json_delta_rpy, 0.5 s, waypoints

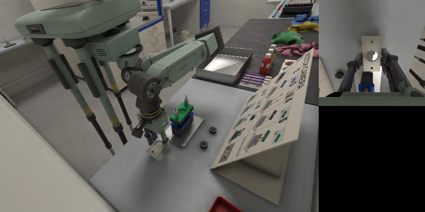R 479 -252 58, 0 -1 -100, -99 14 0, 47. Base. Camera 722 -529 532, -46 62 -64, 86 48 -16

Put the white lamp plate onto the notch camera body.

{"arm": {"position": {"x": 11.0, "y": 41.7, "z": 121.1}, "rotation": {"roll": 0.1, "pitch": 0.1, "yaw": 0.0}, "grip": 0.32}, "base": {"forward": -0.1, "left": 0.0, "turn_left": 0.0}}
